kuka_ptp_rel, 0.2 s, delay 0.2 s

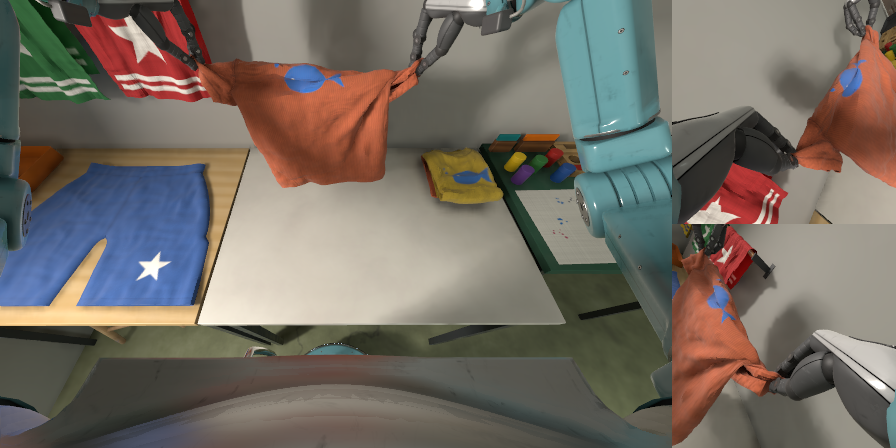R joints 74 30 -32 93 58 -78 7, 623 -155 1153, 27 18 -95, 79 52 33, 0, tips 16 37 125, 22 51 126, 7 51 126. L joints 74 42 -28 86 71 -77 -7, 624 263 1161, 27 -19 -95, -79 53 -33, 0, tips 15 -37 125, 21 -51 126, 4 -48 125. Torso joints 304. Base. Head 0 57. Camera 139 0 1345, 54 0 -84, 0 -100 0

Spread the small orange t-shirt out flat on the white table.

R: PTP_REL {A1 0.49, A2 -1.87, A3 0.47, A4 -7.28, A5 0.22, A6 5.20, A7 -5.30}
L: PTP_REL {A1 2.44, A2 -3.97, A3 -0.66, A4 -8.08, A5 -0.97, A6 3.27, A7 -4.34}
